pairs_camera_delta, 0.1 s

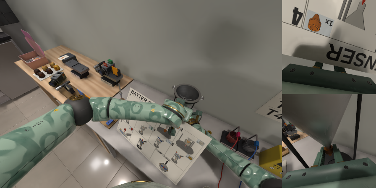R 257 88 737, -19 -59 79, 98 -15 13, 25. L 189 61 550, 44 -1 90, -83 -39 40, 28. Base. Head 0 47. Camera 1536, 0 -68 -73

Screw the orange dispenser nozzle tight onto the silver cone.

R: position x=+1 y=-1 z=+1 rotation rx=+0.0 ry=-8.9 rz=-9.8 grip=-7 | L: position x=+0 y=+0 z=+1 | base forward=+0 left=+0 turn_left=+0.0
